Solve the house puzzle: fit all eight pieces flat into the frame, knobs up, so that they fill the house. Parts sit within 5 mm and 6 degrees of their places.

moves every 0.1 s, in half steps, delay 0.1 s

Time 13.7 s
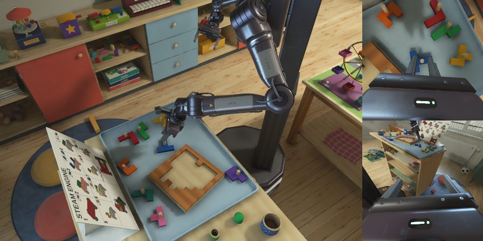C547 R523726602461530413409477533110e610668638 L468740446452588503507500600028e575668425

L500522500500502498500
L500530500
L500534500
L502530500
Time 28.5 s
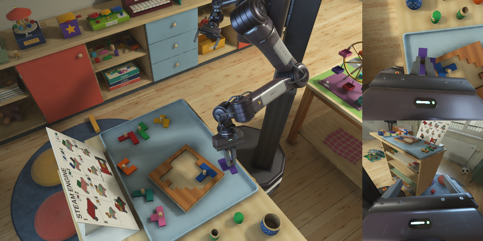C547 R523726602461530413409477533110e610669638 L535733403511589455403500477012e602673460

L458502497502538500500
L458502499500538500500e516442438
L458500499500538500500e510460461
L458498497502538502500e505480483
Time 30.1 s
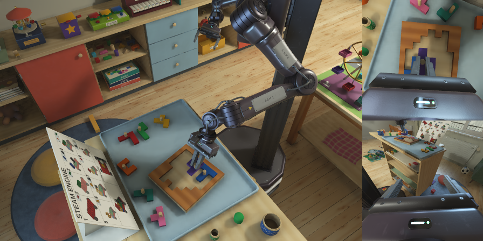C547 R523726602461530413409477533110e610669638 L501735403467589469432500573012e599669445

L502516498500502502500
L502512500
L502506500500500500500
hold
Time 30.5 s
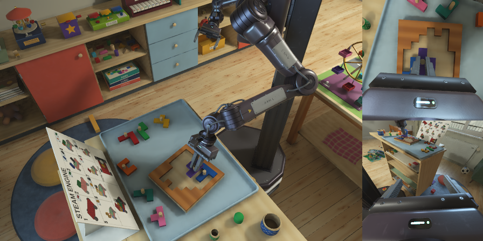C547 R523726602461530413409477533110e610669638 L501738403466589469433500574012e599668445

hold
hold
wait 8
L502506498
L502512498
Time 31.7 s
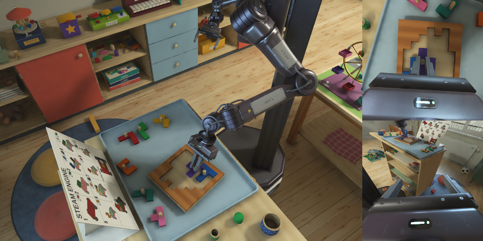C547 R523726602461530413409477533110e610669638 L501739403466589469433500574012e599668445

L502516498
L502516498
L502516498
L502516500
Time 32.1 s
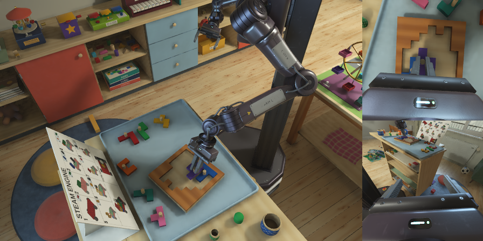C547 R523726602461530413409477533110e610669638 L501742402466589469433500574012e599669445

L502514500
L500512500
L502510500
L502508498
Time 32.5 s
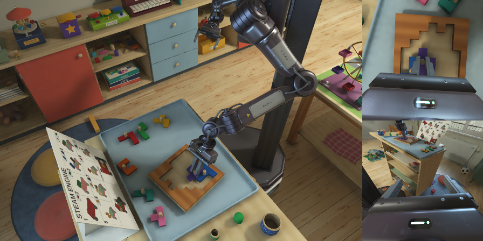C547 R523726602461530413409477533110e610669638 L501745403466589469433500574012e599669445

L502508498
L500506500
hold
L502500498
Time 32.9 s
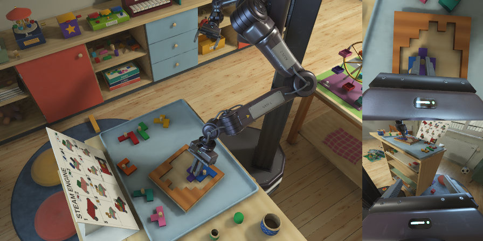C547 R523726602461530413409477533110e610669638 L501747403466589469433500574012e598669445

hold
hold
L502500498500500500516
hold
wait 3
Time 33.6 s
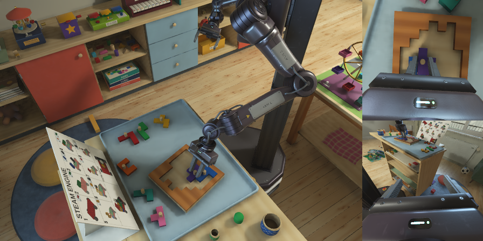C547 R523726602461530413409477533110e610669638 L501747403466589469433500574028e599669445

hold
L500498500
L502488500e501502506
L502474500e501500506
L497460504500502500500e502498500
L490456511500506500500e499498494
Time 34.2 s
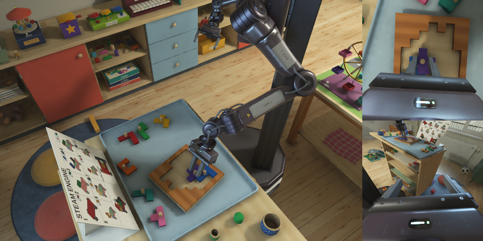C547 R523726602461530413409477533110e610669638 L501744403466589469433500574028e599669446

L471468528500514500500e489504490
L452486545500522500500
L438496561500530502500
L430500570500534502500
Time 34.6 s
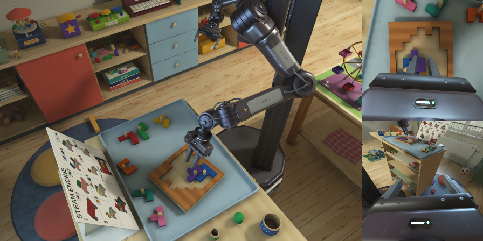C547 R523726602461530413409477533110e610669638 L493737411462589474443500582028e595670442

L425500573500534502500e455518477
L425498575500536502500e449522480
L427498575500536502500e445520477
L429500574500536502500e439518476
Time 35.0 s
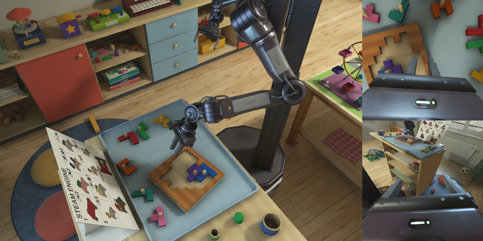C547 R523726602461530413409477533110e610669638 L478737425456588483464500593028e587673438

L427500573502536502500e434520479
L427498575502534502500e428520484
L429498576500534502500e423518488
L429498574500536502500e420516491
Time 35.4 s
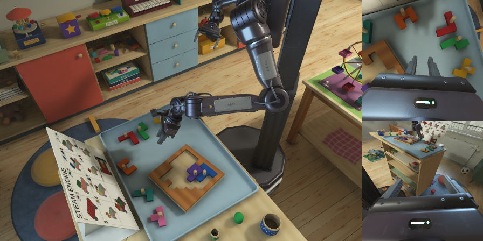C547 R523726602461530413409477533110e610669638 L460737445452588497494500600028e568678433

L429498574502536502500e417514497
L431500574502534502500e416510503
L439506567502532502500e422508508
L448512558502528502500e434506510
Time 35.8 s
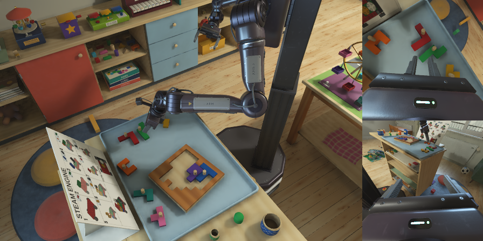C547 R523726602461530413409477533110e610668638 L446738459452587508518500598028e555680433

L465512539500518502500e454504509
L483508519500510500500
L495504507
hold
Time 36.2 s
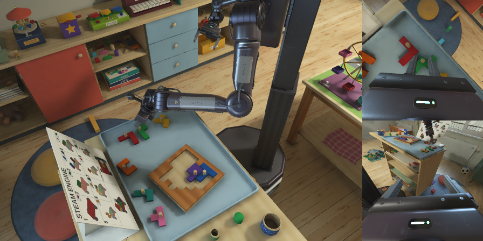C547 R522726602461530413409477533110e610668638 L437740469453587516532500595028e544681435

hold
hold
L502510500
L502522500502500502500
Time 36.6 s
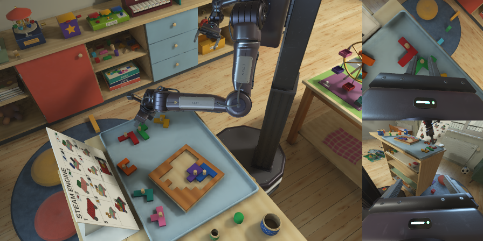C547 R523726602461530413409477533110e610668638 L437741469453587516533500595028e544681435

L500530500
L500534500
L500528500
L502520500500500502479
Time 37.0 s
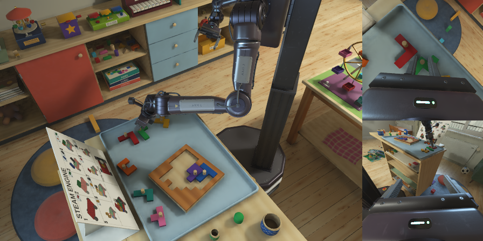C547 R523726602461530413409477533110e610668638 L437748469453586517533500594028e544682435

L502512500
L502508500
hold
hold
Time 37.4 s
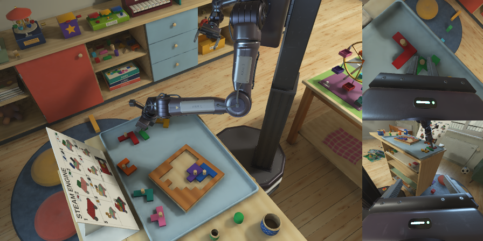C547 R523726602461530413409477533110e610669638 L437751470452586517533500594013e544682436

L502498498500500500494
L502498498500500500494
L502498498500500500494
Le499506508
hold
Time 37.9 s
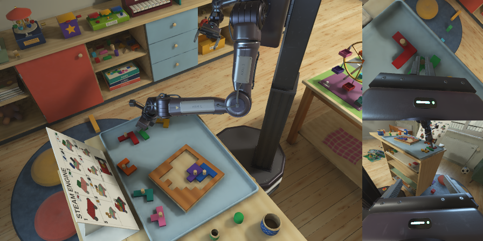C547 R523726602461530413409477533110e610669638 L437751469452586517533500594012e544682436

hold
hold
L502488500
L502474498
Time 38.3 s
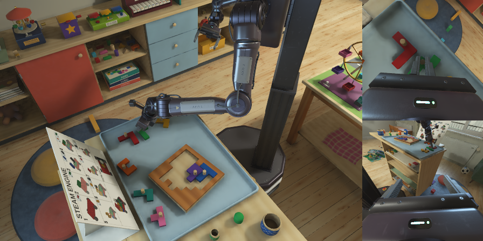C547 R523726602461530413409477533110e610669638 L437750470452586517533500594012e544682436

L505452495500498500500
L510436489500494500500
L520436475500486500500e519498495
L533446461500476500500e535500499
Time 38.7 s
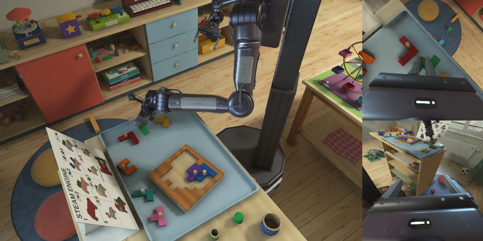C547 R523726602461530413409477533110e610669638 L439738467451586514527500596012e547681434

L543464448500468500500e549498498
L550482439500464500500e557498499
L553494436500462500500e561496502
L553498436500462500500e560494506
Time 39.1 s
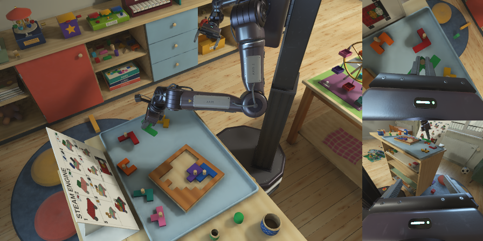C547 R523726602461530413409477533110e610669638 L448733456449586503505500600012e557681434

L553500438500462500500e558492507
L555500438500462500500e555492509
L555500436500464500500e553492511
L555500436500464500500e548492514
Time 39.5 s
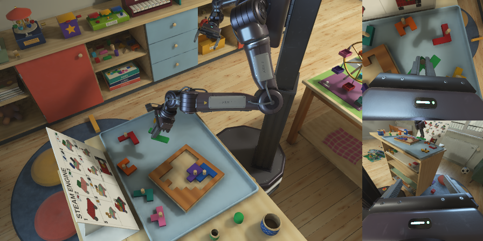C547 R523726602461530413409477533110e610669638 L459733441451586488476500597012e570679435

L555500436498462500500e546490516
L555500436498462500500
L555498438500462500500
L557498436500462500500
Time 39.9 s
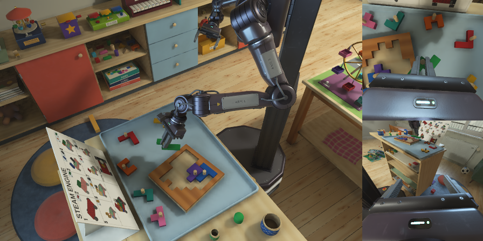C547 R523726602461530413409477533110e610669638 L471733427456586474449500586012e581677438

L557500438500462500500
L557500438500462500500e526498525
L557500438500464500500e522502526
L557500438498462500500e519502523
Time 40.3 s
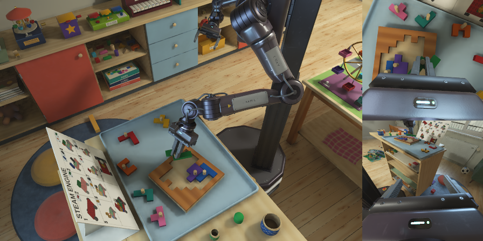C547 R523726602461530413409477533110e610669638 L483733413465586463426499568012e588676443

L557500438500462500500e512504524
L557498438500464500500e508506524
L557498438500462500500
L556500440500462500500
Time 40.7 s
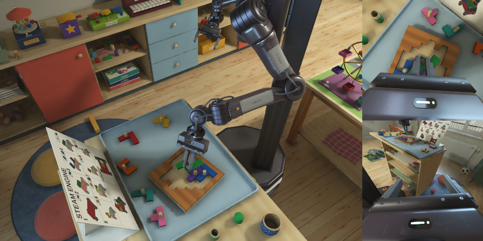C547 R523726602461530413409477533110e610668638 L496733399477586455410500544012e592677449

L549502449500468500500
L541504460498476498500
L524512476498486498500
L512520488500492500500
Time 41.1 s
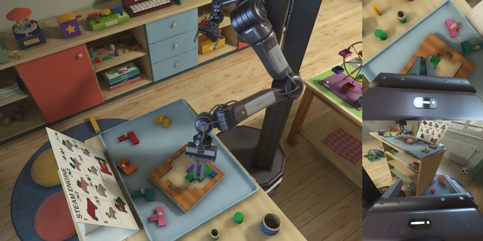C547 R523726602461530413409477533110e610669638 L505734389489586451403500522012e592678451

L505520495
L502514498
L502508500
hold
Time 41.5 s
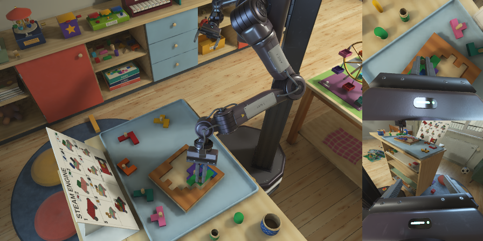C547 R523726602461530413409477533110e610669638 L506738388490586450402500521012e592677449

hold
hold
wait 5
L500506498
L500512498
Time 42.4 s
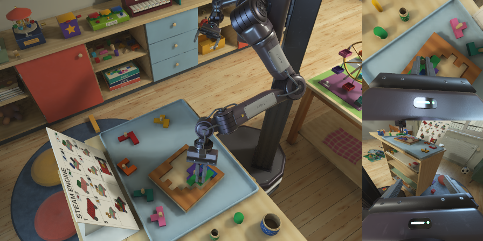C547 R523726602461530413409477533110e610669638 L506738388489586451402500521012e592676449

L500516498
L500518498
L500518500
L502516500
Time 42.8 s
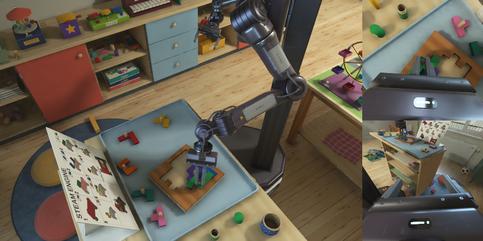C547 R523726602461530413409477533110e610669638 L505742388490586450402500521012e592675447

L502514498
L502510498
L502510500
L502510500
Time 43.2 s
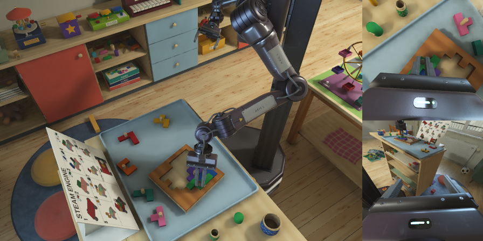C547 R523726602461530413409477533110e610669638 L506745388489586451402500521012e592674445

L500508500
L500506500e500502502
Le499502504
hold
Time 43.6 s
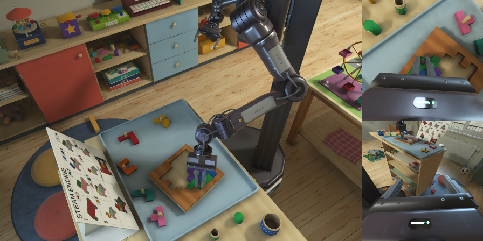C547 R523726602461530413409477533110e610669638 L505747388489586451402500521012e592674445

L502500498
hold
L502500498500500500516
hold
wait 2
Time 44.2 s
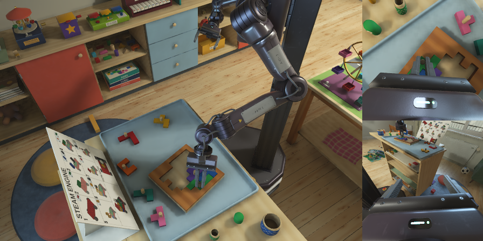C547 R523726602461530413409477533110e610668638 L506747388489586450402500521012e592674445

hold
hold
L502496500
L500486500
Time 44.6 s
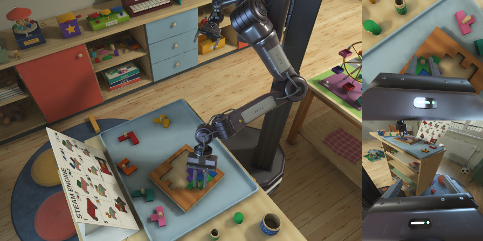C547 R523726602461530413409477533110e610668638 L506747388489586450402500521028e592674445

L500476500
L494462499500502500500
L484456497500506500500
L460468496500514502500
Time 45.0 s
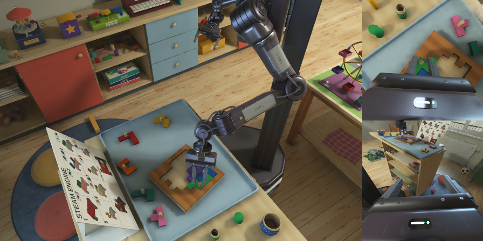C547 R523726602461530413409477533110e610668638 L504740388489586450403500522028e592675447

L436486494500522502500
L412496492498528500500e447514465
L400500492498532500500
L394498493500534500500
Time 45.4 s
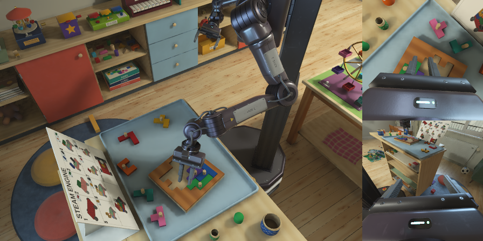C547 R523726602461530413409477533110e610669638 L488737387480586453408500540028e584678443

L396498493500536502500
L397498496500534502500
L400500494500534502500e425494466
L408506495500532502500e429492472
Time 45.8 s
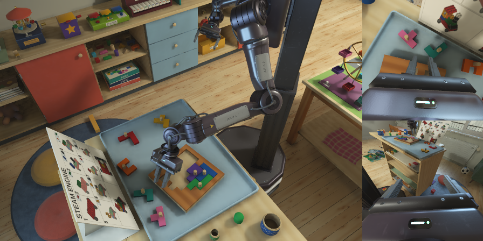C547 R523726602461530413409477533110e610669638 L464737386468585459422500562028e568679434

L421512497500526502500e437490476
L448512498500518502500e456492483
L474508498500510502500e477494492
L492502499
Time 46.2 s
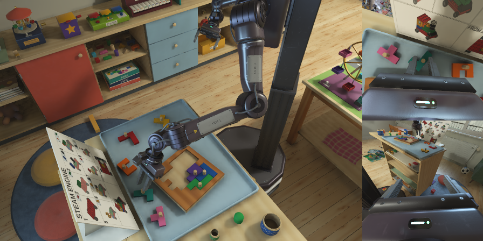C547 R522726602461530413409477533110e610669638 L448740385460585466434500575028e553677428

hold
hold
hold
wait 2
L502498502
